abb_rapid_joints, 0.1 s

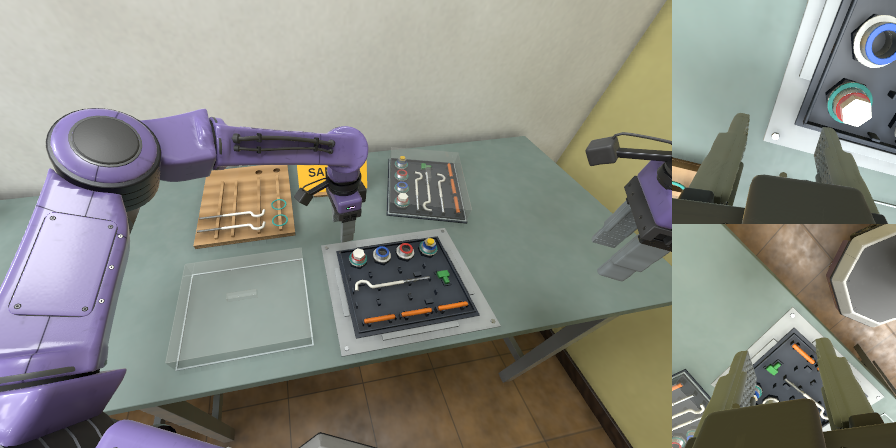R joints 151 60 49 108 80 118 -80, 440 -299 1110, 0 0 -100, -98 20 0, 50. L joints 115 19 53 80 -37 -82 11, 568 100 926, 1 0 -100, -87 -50 0, 54. Torso joints 719. Base. Camera 127 17 1434, 65 15 -74, 22 -98 0
T_ROB_R: MoveAbsJ [150.9,60.1,48.8,107.9,79.6,118.5,-79.8], vmax, fine, tool0;
T_ROB_R: g_MoveTo 49.8;
T_ROB_L: MoveAbsJ [115.1,19.0,53.4,79.8,-36.5,-81.8,10.7], vmax, fine, tool0;
T_ROB_L: g_MoveTo 54.2;
Set_torso [719.5];
Set_base [0.0,0.0,0.0];

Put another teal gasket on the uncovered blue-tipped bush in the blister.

T_ROB_R: MoveAbsJ [151.1,60.1,48.8,107.8,79.6,118.6,-79.9], vmax, fine, tool0;
T_ROB_L: MoveAbsJ [118.9,26.7,45.9,80.3,-34.4,-80.2,25.0], vmax, fine, tool0;
Set_torso [718.6];
